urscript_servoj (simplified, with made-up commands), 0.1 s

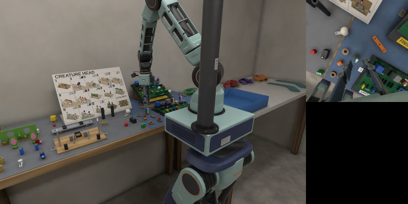R joints -29 31 -32 116 25 40 -63, 464 18 73, 0 -1 -100, 70 -72 1, 38. Torso joints 394. Base. Camera -444 580 448, 79 -53 -33, -56 -82 -3
servoj([-0.5135, 0.5420, -0.5648, 2.0171, 0.4294, 0.6989, -1.0919])
rq_move(185)
set_torso([0.394])
set_base([0.000, 0.000, 0.0000])

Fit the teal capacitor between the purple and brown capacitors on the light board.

servoj([-0.4934, 0.5733, -0.5376, 2.0219, 0.4526, 0.6634, -1.1084])
set_base([0.000, 0.000, -0.0001])
